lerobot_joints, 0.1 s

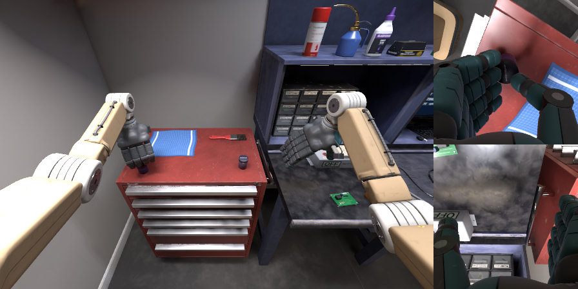R joints 42 33 79 32 -107 -84, 648 -389 122, 25 0 -97, 0 100 0, 156, tips 0 -96 181, 43 93 184, 14 93 184, -14 93 184, -43 93 184. L joints 60 24 40 22 -102 -153, 682 338 76, -1 -1 -100, 88 48 -2, 15, tips 0 22 180, 43 -18 183, 14 -18 183, -14 -18 183, -43 -18 183. Torso joints 652. Camera 102 -7 594, 80 0 -60, 0 -100 0
{"right_j1.pos": 42.1, "right_j2.pos": 33.0, "right_j3.pos": 79.2, "right_j4.pos": 31.6, "right_j5.pos": -106.6, "right_j6.pos": -83.9, "right_grip.pos": 100, "right_thumb_x.pos": 0.0, "right_thumb_y.pos": -95.9, "right_thumb_z.pos": 180.6, "right_index_x.pos": 42.7, "right_index_y.pos": 92.9, "right_index_z.pos": 183.6, "right_middle_x.pos": 14.2, "right_middle_y.pos": 92.9, "right_middle_z.pos": 183.6, "right_ring_x.pos": -14.2, "right_ring_y.pos": 92.9, "right_ring_z.pos": 183.6, "right_little_x.pos": -42.7, "right_little_y.pos": 92.9, "right_little_z.pos": 183.6, "left_j1.pos": 59.9, "left_j2.pos": 24.3, "left_j3.pos": 40.5, "left_j4.pos": 22.2, "left_j5.pos": -102.2, "left_j6.pos": -153.3, "left_grip.pos": 9, "left_thumb_x.pos": 0.0, "left_thumb_y.pos": 22.1, "left_thumb_z.pos": 180.2, "left_index_x.pos": 42.7, "left_index_y.pos": -18.3, "left_index_z.pos": 182.8, "left_middle_x.pos": 14.2, "left_middle_y.pos": -18.3, "left_middle_z.pos": 182.8, "left_ring_x.pos": -14.2, "left_ring_y.pos": -18.3, "left_ring_z.pos": 182.8, "left_little_x.pos": -42.7, "left_little_y.pos": -18.3, "left_little_z.pos": 182.8, "t1.pos": 651.5}

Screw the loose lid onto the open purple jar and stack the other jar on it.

{"right_j1.pos": 42.2, "right_j2.pos": 33.1, "right_j3.pos": 79.2, "right_j4.pos": 31.6, "right_j5.pos": -106.7, "right_j6.pos": -83.9, "right_grip.pos": 100, "right_thumb_x.pos": 0.0, "right_thumb_y.pos": -95.8, "right_thumb_z.pos": 180.6, "right_index_x.pos": 42.7, "right_index_y.pos": 92.8, "right_index_z.pos": 183.7, "right_middle_x.pos": 14.2, "right_middle_y.pos": 92.8, "right_middle_z.pos": 183.7, "right_ring_x.pos": -14.2, "right_ring_y.pos": 92.8, "right_ring_z.pos": 183.7, "right_little_x.pos": -42.7, "right_little_y.pos": 92.8, "right_little_z.pos": 183.7, "left_j1.pos": 57.6, "left_j2.pos": 24.0, "left_j3.pos": 42.1, "left_j4.pos": 21.8, "left_j5.pos": -101.0, "left_j6.pos": -156.6, "left_grip.pos": 11, "left_thumb_x.pos": 0.0, "left_thumb_y.pos": 22.4, "left_thumb_z.pos": 180.4, "left_index_x.pos": 42.7, "left_index_y.pos": -18.9, "left_index_z.pos": 183.7, "left_middle_x.pos": 14.2, "left_middle_y.pos": -25.5, "left_middle_z.pos": 186.9, "left_ring_x.pos": -14.2, "left_ring_y.pos": -19.6, "left_ring_z.pos": 183.2, "left_little_x.pos": -42.7, "left_little_y.pos": -18.9, "left_little_z.pos": 183.7, "t1.pos": 650.6}
